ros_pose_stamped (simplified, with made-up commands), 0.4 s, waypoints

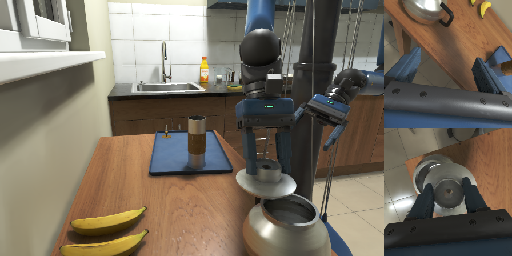R 715 -36 185, 34 22 -91, 54 -84 0, 51. L 446 21 171, 71 -39 -59, -28 -92 27, 94. Camera 1130 22 387, -85 -43 -31, -46 89 0
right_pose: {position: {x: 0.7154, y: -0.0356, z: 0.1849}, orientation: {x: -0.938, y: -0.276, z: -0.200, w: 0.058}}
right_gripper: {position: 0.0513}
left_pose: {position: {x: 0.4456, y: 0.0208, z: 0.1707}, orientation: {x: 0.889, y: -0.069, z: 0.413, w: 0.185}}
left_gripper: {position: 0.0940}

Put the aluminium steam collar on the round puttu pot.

right_pose: {position: {x: 0.7142, y: 0.0092, z: 0.1701}, orientation: {x: -0.928, y: -0.306, z: -0.201, w: 0.062}}
right_gripper: {position: 0.0430}
left_pose: {position: {x: 0.4449, y: 0.0206, z: 0.1707}, orientation: {x: 0.889, y: -0.069, z: 0.413, w: 0.185}}
